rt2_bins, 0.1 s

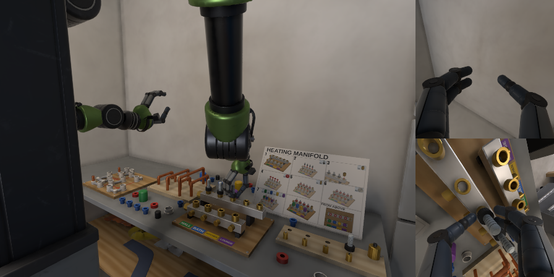R 549 -6 116, -29 15 -95, -84 43 32, 29, tips 0 -23 145, 12 24 146, -12 22 146. L 394 222 479, 88 0 47, 47 0 -88, 44, tips 0 31 145, 12 -30 147, -12 -30 147. Base. Camera -195 -395 481, 81 56 -17, 57 -82 0

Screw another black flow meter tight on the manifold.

0 128 129 127 128 128 162 210 128 129 128 128 128 128 128 128 128 128 128 128 128 128 128 165 128 128 128 128 128 128 128 128 128 128 128 128
